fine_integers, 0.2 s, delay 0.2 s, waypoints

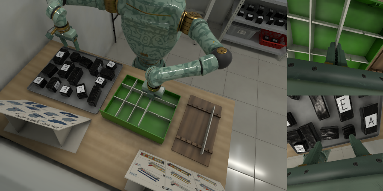R 421 -359 181, 0 0 -100, 0 -100 0, 70. L 506 180 83, 0 1 -100, 6 100 1, 3. Base. Camera 937 265 880, -47 -15 -87, -37 93 4
42127,-35864,18070,-31403,-37,-73,7000,50564,18017,8311,-864,-31370,-203,316,0,0,0

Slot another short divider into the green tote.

42098,-35782,18121,-31415,-126,-107,7000,51589,18100,7412,-858,-31373,-205,16,29,-1,3
